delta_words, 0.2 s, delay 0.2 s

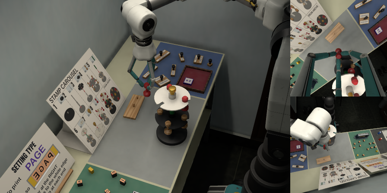R -35 951 1036, 1 100 0, 100 -1 -4, 18, tips 0 -15 199, 14 8 199, -14 8 199. Base. Camera 1140, -3 70 71, 100 4 0

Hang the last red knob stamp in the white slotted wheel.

R left 25 up 31 near 115 ccw 27 close 15t500509497i488493496m512493496 B500500500
